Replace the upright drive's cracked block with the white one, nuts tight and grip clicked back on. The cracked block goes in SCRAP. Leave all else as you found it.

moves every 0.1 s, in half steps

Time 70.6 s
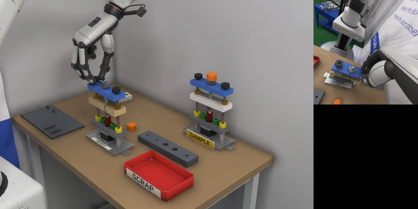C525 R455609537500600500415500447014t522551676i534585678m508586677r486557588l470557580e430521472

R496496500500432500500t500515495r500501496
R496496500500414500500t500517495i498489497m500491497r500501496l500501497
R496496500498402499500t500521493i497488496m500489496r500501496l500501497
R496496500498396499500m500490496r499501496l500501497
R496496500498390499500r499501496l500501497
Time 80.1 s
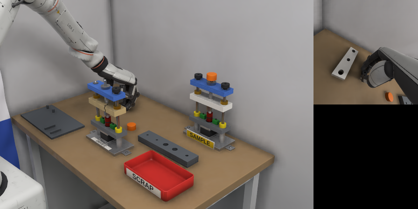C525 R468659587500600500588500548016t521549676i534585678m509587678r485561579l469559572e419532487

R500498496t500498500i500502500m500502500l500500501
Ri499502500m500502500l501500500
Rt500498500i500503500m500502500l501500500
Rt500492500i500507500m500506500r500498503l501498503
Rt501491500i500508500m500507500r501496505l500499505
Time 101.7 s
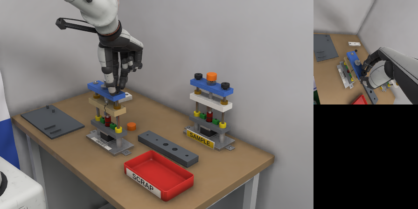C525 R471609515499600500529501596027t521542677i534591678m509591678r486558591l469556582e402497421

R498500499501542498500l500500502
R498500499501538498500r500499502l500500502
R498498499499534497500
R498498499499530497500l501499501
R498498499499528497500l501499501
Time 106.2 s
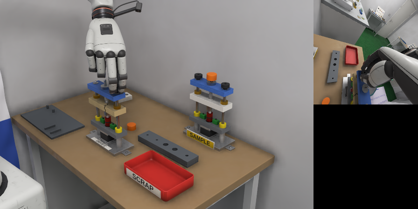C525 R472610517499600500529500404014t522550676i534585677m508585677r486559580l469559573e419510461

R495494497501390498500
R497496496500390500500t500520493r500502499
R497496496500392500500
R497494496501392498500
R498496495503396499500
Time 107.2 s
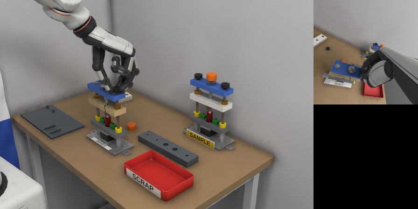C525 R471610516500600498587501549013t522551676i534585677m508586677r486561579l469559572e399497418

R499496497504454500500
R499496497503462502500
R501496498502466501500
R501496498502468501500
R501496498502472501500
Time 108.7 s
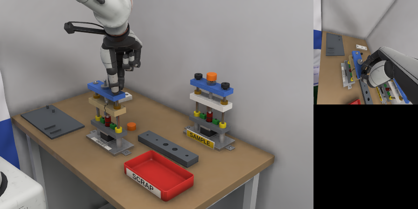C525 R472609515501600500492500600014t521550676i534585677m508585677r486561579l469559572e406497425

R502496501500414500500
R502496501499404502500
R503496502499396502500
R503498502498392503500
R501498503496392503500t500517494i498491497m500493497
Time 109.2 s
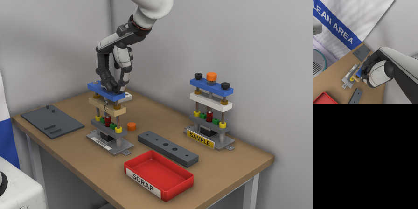C525 R472609516501600502415500552014t521550676i534585677m508585677r486561579l469559572e427504440

R501498503496422503500t500507498i499496499m500497499
R499496502496460503500t500499500i500501500m500501500
R500496500496484503500t499499500
R498498499t499499500i500501500m500502500
Rt499498500i500501500m500503500
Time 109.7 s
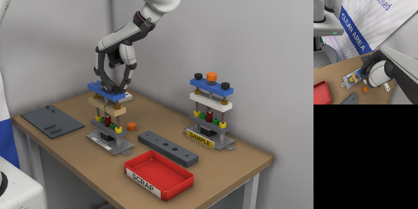C525 R473609516499600501404499527018t522547676i534588678m508587677r486561579l469559572e434509449

R497500496498500499500t499497500i500502500m500504500
Ri500503500m500502500
R499498497500502500500r500500501l500500501
R500494496500526500500t500498500i499501500r500500504l500499502
R498488495500556500500t500497500m501501500r500499506l501497507
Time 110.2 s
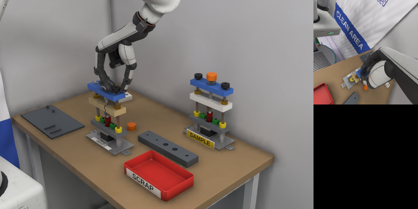C525 R473608516500600500408500539025t521544676i534590678m508590677r486561582l469558574e433508447

R497486494501582498500r500497510l501498505
R497492494501600498500l501498508
R496496495501606498500i500501500r499500504
R497496496501602498500r500500503l501499505
R497498496504594497500
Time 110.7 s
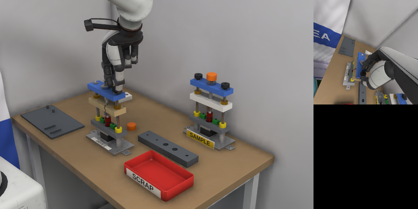C525 R472607516499600499474501597027t521542676i533591678m509591677r486559591l470555583e415499431

R496502495503584495500r500499502
R495504497502574497500r500499502l500500501
R496504500502564497500
R498504499502554497500
R498500499500546496500
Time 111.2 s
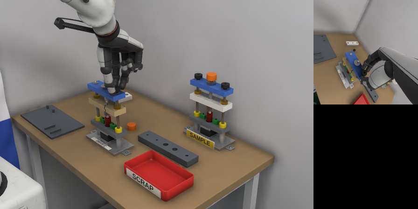C525 R471609515499600500535500594028t521542676i533591678m509591677r486557594l470555584e401497420

R498498499499538497500
R498498499501534498500
R498498499501532498500
R497498501499530497500
R499500502499528497500
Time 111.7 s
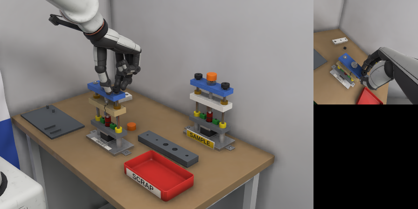C525 R471609515500600500562500578028t521542676i533591678m509591677r486557594l470555585e397497416

R500500500498528499500
R498498499500528500500
R498498499500532500500
R500498500498536499500
R500498500498542499500
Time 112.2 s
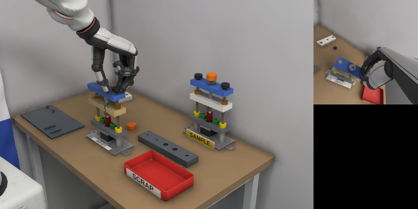C525 R471609516500600500583500556028t521542676i533591678m509591677r486557594l470555585e397497416

R499498502498548499500m500500501
R500500500498560499500
R500500500498574499500
R501500503498584499500
R501502503498594499500
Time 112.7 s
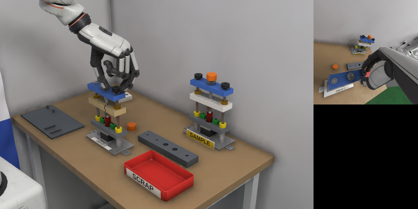C525 R471609516500600501600500493028t521542676i533591678m509591678r486557594l470555585e402497426

R499504502497598501500
R499502502497604501500
R500502500497608501500
R500504500498608503500
R500504500498610503500
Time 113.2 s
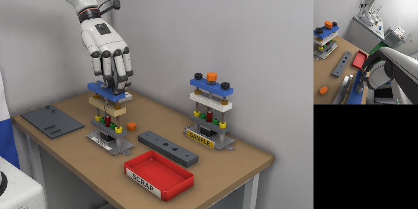C525 R472609517502600501549500413028t521542676i533591678m509591678r486557594l470555585e412504452

R501504498498610503500
R501504498500608504500
R501502498502608505500
R502502497503608504500
R500502496501610503500
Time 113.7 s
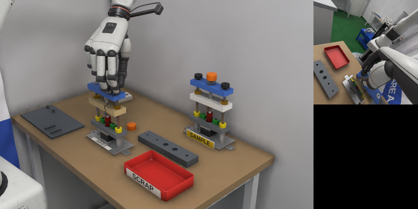C525 R472609517502600499452500413028t521542676i533591678m509591678r486557594l470555585e428515466

R500500496503608504500
R500498496503606504500
R500496496503590502500t501504500i500496500m500494499
R499498497505560503500
R498498499505532503500i500496500
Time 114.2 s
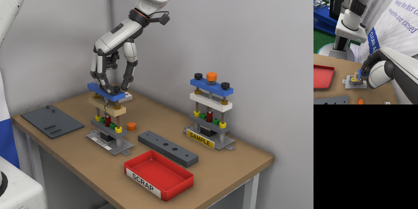C525 R473609516500600498404500471021t521545676i533588678m509588678r486557594l470555585e436515460

Rt500503500i500496500m500501500
Ri500499500
Rt500503501i500501500
R498498499t500502499i500498499m500497499
R498498499502486501500t501510497i499492498m499492498r500500497l501501497
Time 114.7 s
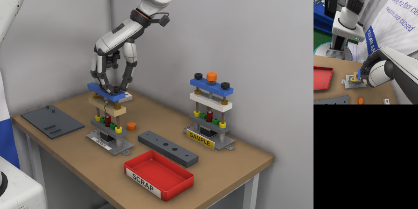C525 R473609516500600500404500473019t522548676i534588678m509588678r486557594l470555584e436515458

R498498499502458501500t502518494i498488497m499489496r500500496l501501496
R497498501500430500500t501516495i498490497m499492497r500500496
R496498503500408500500t501517494i498491497m500492496r500500496l501501496
R496498503498396499500t501519493i498490497m500491496r500500496
R495498502498392499500t500520493r500500496l501501497
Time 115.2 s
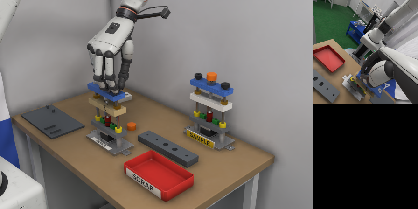C525 R472609517499600501449500414014t523550675i534585678m508585677r486557587l470557578e432516465

R496496500498390499500i498489496r500501496l500501497
R496496500498388499500r500501496l500501497
R496496500499390497500
R495496497501390498500r499501496l500501497
R495496497501388498500
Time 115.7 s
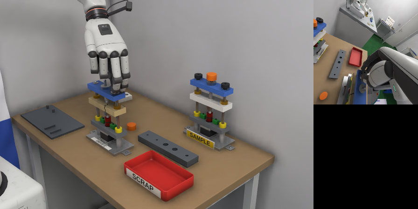C525 R472609517499600500548501412014t523550676i534585677m508585677r486559582l470558574e416507457

R497496498499392497500
R497496496500392500500t499520493r500502498l500501499
R496496495500392500500
R496496495503394499500
R498496495503398499500
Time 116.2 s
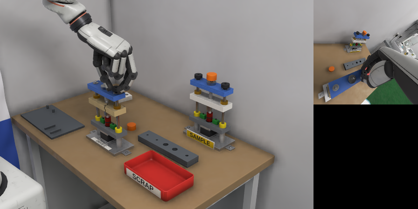C525 R471609516499600499600500493014t522550675i534585677m508585677r486560580l469560572e405498432

R498496495503404499500
R498496495503418499500
R498496495504432500500
R497496496504444500500
R499496497503454499500
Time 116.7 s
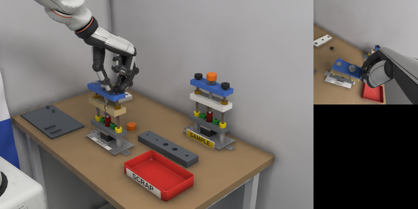C525 R471609516500600499583500556014t521550675i534585677m508586677r486560580l469560572e398497417

R499496497502460501500
R499496497502466501500
R501496498502470501500
R502496497502472501500
R502496497502472501500
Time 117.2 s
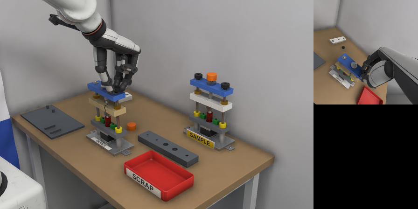C525 R471609516500600499562500579014t521550675i534585677m508586677r486560580l469560572e397497416

R501496498502470501500
R502496497502468501500
R502498497502468501500
R501498498500466500500
R501496498500460500500
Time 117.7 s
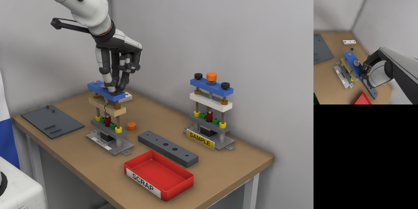C525 R471609515501600499535500594014t521550675i534585677m508586677r486560580l469560572e399496419

R502496497501454503500
R503496499501446503500
R503498499501438503500
R503496499501426503500
R503496499501414503500
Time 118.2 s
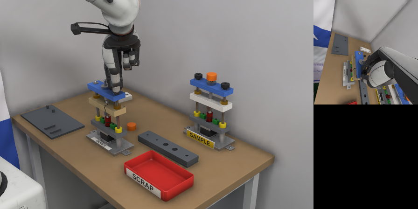C525 R472609515501600500476500597014t521550675i534585677m508586677r486560580l469560572e410497427

R504498500501404503500
R503498502498396503500
R503498502498394503500
R503498504498394503500t500517494i498491497m500492496
R501496503498422503500t500507498i499496499m500497499
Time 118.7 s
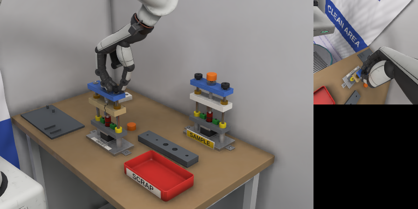C525 R472609516501600502410500544014t522550675i534585677m508585677r486560580l469560572e430506444

R499498502496460503500t500499500i500501500m500501500
R500498500497486501500t499499500i500501500
R500498500497496501500t499499500i500502500m500502500
R498498499t499498500i500502500m500502500
Rt499498500i500502500m500503500
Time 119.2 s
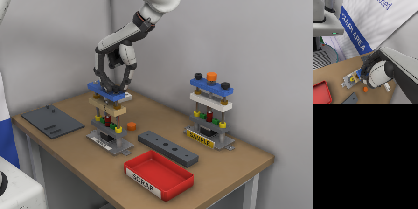C525 R473609516500600500404500526020t522547676i534588678m508588677r486560580l469560572e434509449

R499498497500502500500t499498500
R499494497500526500500t500498500r500500501l500500501
R498486495500556500500t500497500i500501500m500501500r500497504l500500504
R497486494501582498500r500496504
R497492494501600498500r500497504l501497506
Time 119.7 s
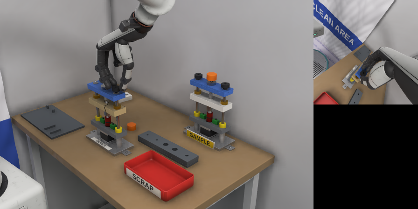C525 R472608516500600499426501567026t521543676i534590678m508590677r486557583l469560576e428504441

R496496495501606498500r500498504l501498504
R497496496504602497500t500499500i500501500m501501500r500501506l500499503
R497498496504594497500r500501506l500500502
R496502495502586497500r500501505l500500502
R497504498502574497500l500500502
